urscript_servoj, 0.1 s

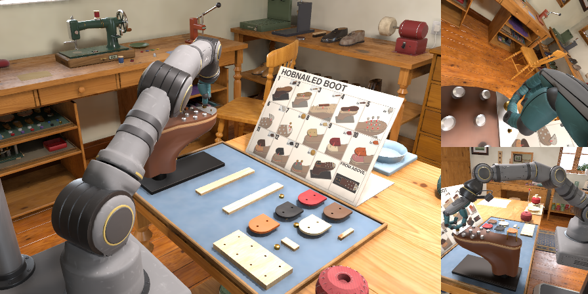R joints -18 49 28 50 -13 49 -14, 569 362 189, 1 0 -100, 65 76 0, 0, tips 15 33 90, 16 42 91, 5 37 61. Torso joints 501. Base. Camera -140 -553 609, 58 69 -43, 76 -64 -1
servoj([-0.3225, 0.8558, 0.4865, 0.8675, -0.2234, 0.8481, -0.2406])
rq_move(255)
set_thumb([0.015, 0.033, 0.090])
set_index([0.016, 0.042, 0.091])
set_middle([0.005, 0.037, 0.061])
set_torso([0.501])
set_base([0.000, 0.000, 0.0000])

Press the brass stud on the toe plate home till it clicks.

servoj([-0.3189, 0.8625, 0.4835, 0.8924, -0.2247, 0.8222, -0.2411])
rq_move(253)
set_thumb([0.015, 0.036, 0.089])
set_index([0.017, 0.038, 0.089])
set_middle([0.005, 0.037, 0.058])
